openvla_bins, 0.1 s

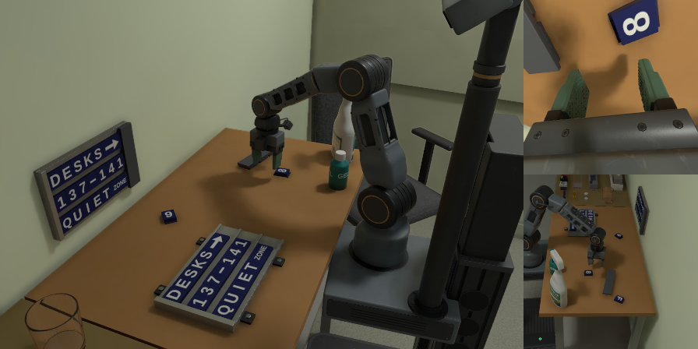R 16 -42 1363, 0 87 48, 85 25 -46, 61. Base. Camera 690, 0 -87 -49

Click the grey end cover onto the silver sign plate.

129 117 147 128 130 129 165 128 128 128
